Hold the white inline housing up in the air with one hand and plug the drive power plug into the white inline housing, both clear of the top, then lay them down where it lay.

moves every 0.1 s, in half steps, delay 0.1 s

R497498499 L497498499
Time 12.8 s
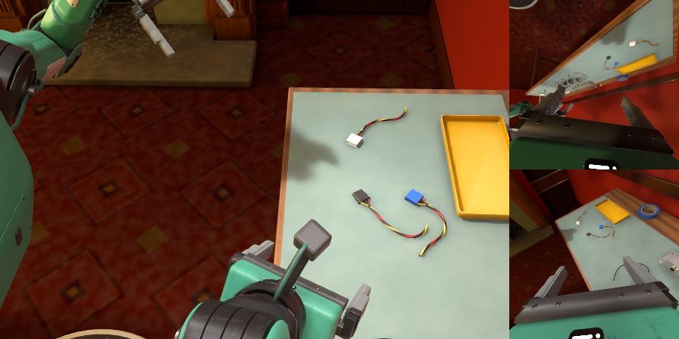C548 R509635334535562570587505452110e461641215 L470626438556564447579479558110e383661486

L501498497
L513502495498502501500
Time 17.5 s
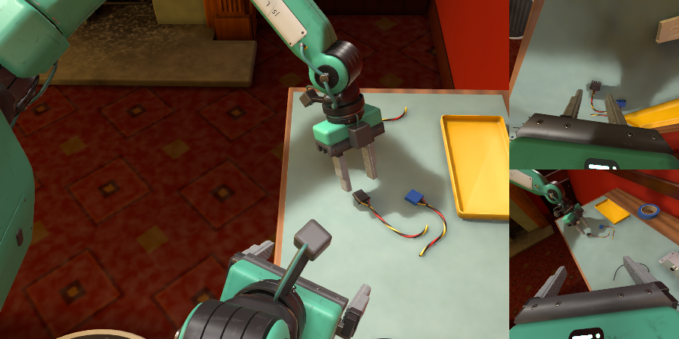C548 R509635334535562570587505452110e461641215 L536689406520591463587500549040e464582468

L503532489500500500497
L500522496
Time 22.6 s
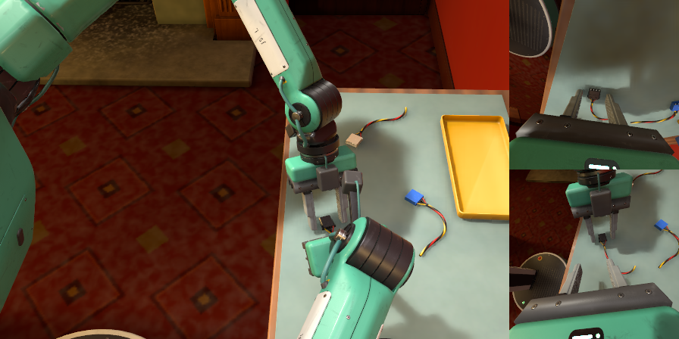C548 R518678370485579559597500525048e478649258 L520693390510591459597500525044e468581464

L507440521502510499500
L515440544504522500500
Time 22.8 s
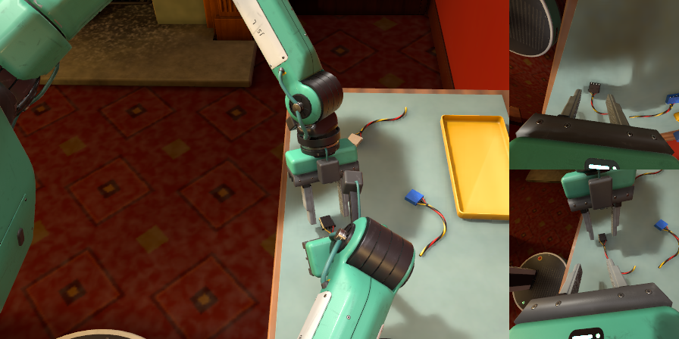C548 R518678370485579559597500525048e478649258 L521687392510591459597500522048e464579467

R498498505504500500500 L522458563504530500500e473516533
R502496512510500501500 L524478571504534500500e485518522
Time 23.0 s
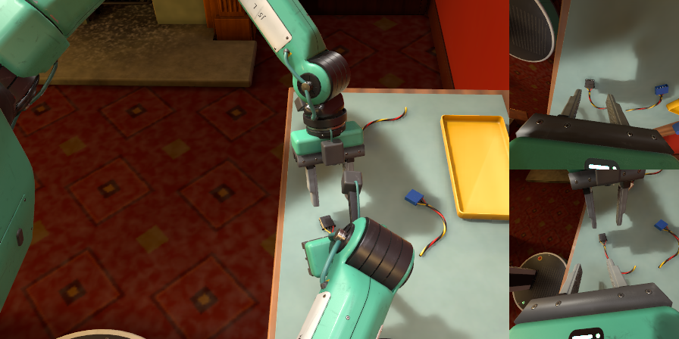C548 R517678370485579560597500525048e478649258 L523682399506592460599499512048e461581471

R505496518514500504500 L526488575506536499500e498508505
R505496522517500506500 L526490575507538501500e504508500
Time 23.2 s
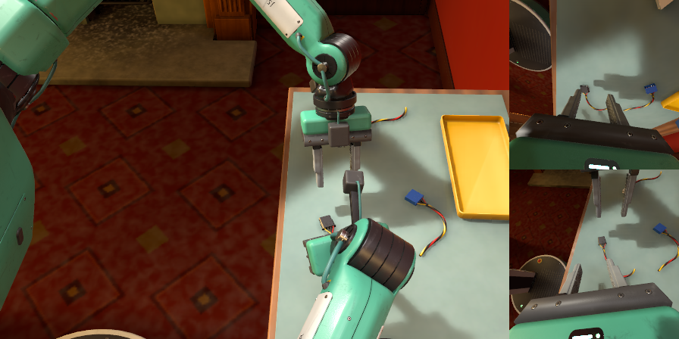C548 R518677372484576563597500525048e477651259 L526681407501592461600499499048e460582473

R506496527521500504500 L526486575506538499500e507506496
R508496527521500504500 L527488577506536499500e513504490
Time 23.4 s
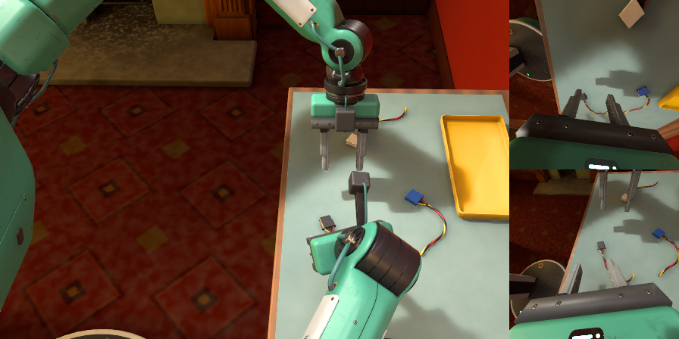C548 R519677375482571568597500525048e476653261 L529680415496593463599499485048e460582473

R507498528521500504500 L527486577506536499500e516502487
R507498528521500504500 L526486575506536499500e517512490
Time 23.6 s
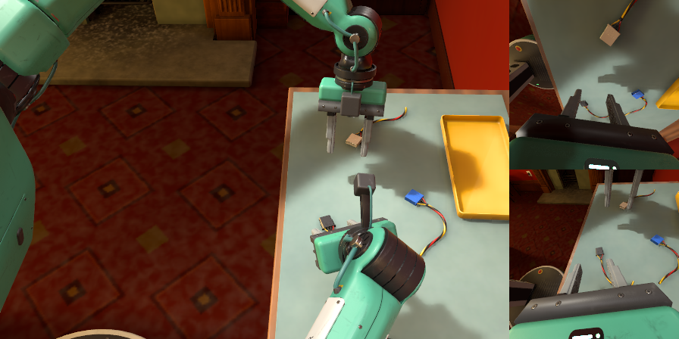C548 R520677378481565573597500526048e475656263 L532679423492594466596499473048e461582472

R505506529521500504500 L527488577508536498500
R503510530518500504500 L527492577508536498500e524508482
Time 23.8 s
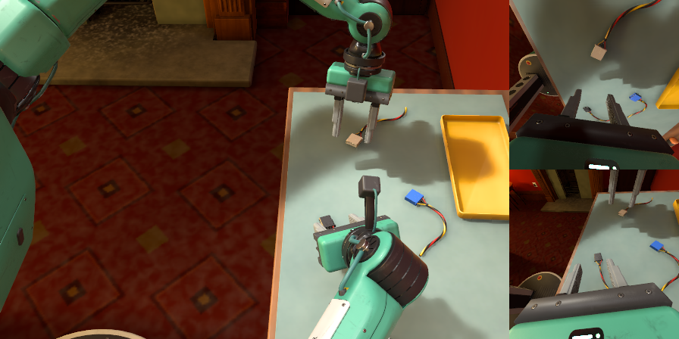C548 R521677382479559578597500526048e474659266 L535678431488594469592499460048e461584472

R499524528511500503500 L523508570507536501500e533510473
R496528521505502502500 L519522558506530499500e534516474
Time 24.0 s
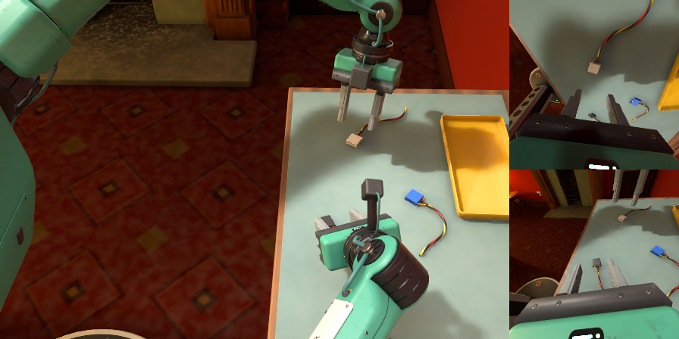C548 R521680385478555580597500526048e473661269 L538678439485595473586499449048e464584470

R494526515503502501500 L509540532504518500500e527526483
R494518510 L498542508
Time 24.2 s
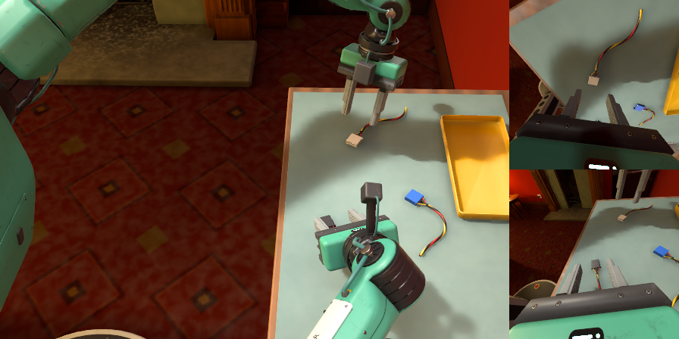C548 R521683387479554581597500525048e472663270 L539682443483595475582500442048e467586468

R496510505 L494528497
hold
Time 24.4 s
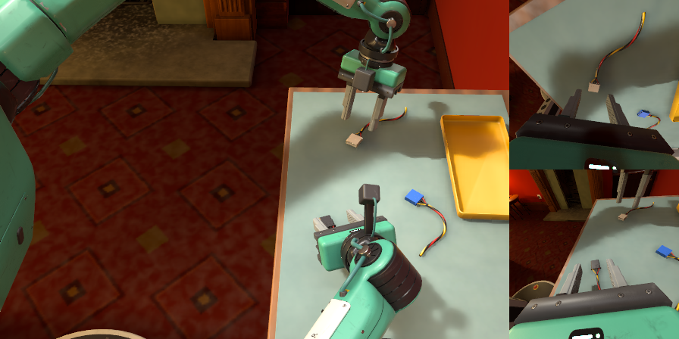C548 R521684388479554581597500525048e472663271 L539686443482595476581500442048e467588468

L498498497
hold
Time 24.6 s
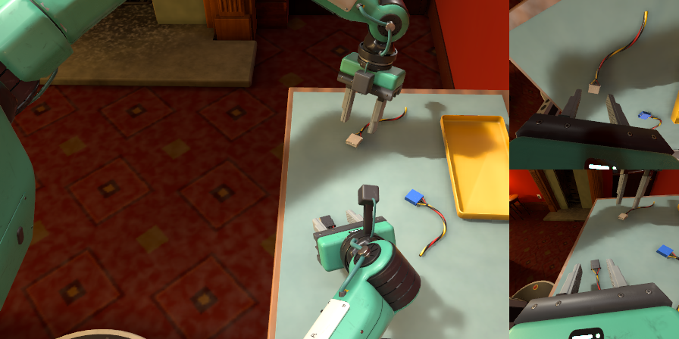C548 R521684388479554581597500525048e472663271 L539686443483596476582500442048e467588468

hold
hold
R497510506500498500497 L496510497500500500497e510506490
